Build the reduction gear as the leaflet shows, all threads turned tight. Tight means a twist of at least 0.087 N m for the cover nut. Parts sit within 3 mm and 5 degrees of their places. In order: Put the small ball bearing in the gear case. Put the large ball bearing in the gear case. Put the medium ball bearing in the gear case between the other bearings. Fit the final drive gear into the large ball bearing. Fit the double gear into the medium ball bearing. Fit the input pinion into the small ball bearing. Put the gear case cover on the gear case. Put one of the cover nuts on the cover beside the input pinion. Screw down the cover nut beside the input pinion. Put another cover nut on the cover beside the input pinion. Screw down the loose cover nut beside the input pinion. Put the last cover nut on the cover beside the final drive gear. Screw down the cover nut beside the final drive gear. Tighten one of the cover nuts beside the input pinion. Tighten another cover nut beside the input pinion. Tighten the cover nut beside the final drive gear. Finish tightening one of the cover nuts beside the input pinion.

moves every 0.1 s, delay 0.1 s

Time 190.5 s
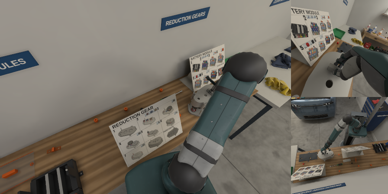C550 R613673405482593533588500548010t516531624i525556626m507556625e564561321 E483550

R499500499
R499500499
R499500500
R499501500m497483490
R499501499
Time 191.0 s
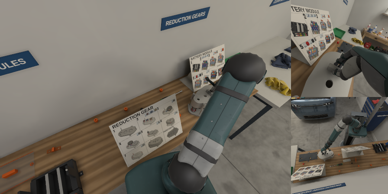C550 R613675405482593533588499548010t516531624i525556626m508556625e564562322 E483550

R499501499
hold
Rm495482490
hold
hold
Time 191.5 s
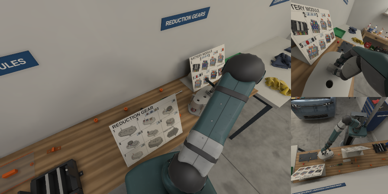C550 R613677405482593533588500548010t516531624i525556626m508556625e565563323 E483550

R499500499m498483490
R499505499m498484491
R499508499
R499508499
R499508499m495482490
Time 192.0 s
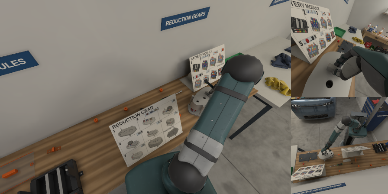C550 R613680405482593533588500548010t516531624i525556626m510556625e565565324 E483550

R499509499
R500509500
R499508500m497483490
R499506499
R500505499
